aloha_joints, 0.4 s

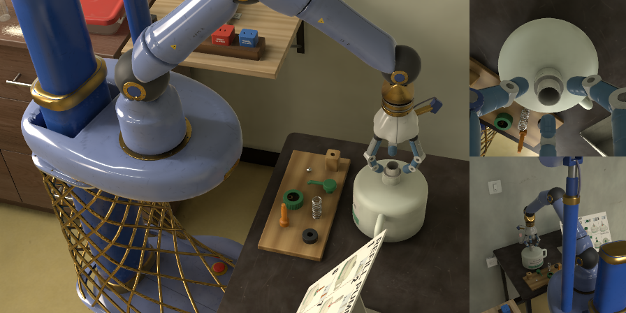R joints -19 38 1 91 -1 51 85, 542 171 171, 1 0 -100, 42 -91 0, 46, tips 0 -31 147, 27 15 146, -27 16 146. Torso joints 504. Base. Camera 932 -885 1328, -42 56 -71, 85 53 -9
[-0.335, 0.661, 0.010, 1.589, -0.011, 0.887, 1.483, 0.32, 0.000, -0.031, 0.147, 0.027, 0.015, 0.146, -0.027, 0.016, 0.146, 0.504, 0.000, 0.000, 0.000]

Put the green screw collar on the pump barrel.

[-0.324, 0.476, 0.055, 1.838, -0.058, 0.673, 1.324, 0.45, 0.000, -0.040, 0.147, 0.035, 0.020, 0.146, -0.033, 0.019, 0.146, 0.504, 0.000, 0.000, 0.000]
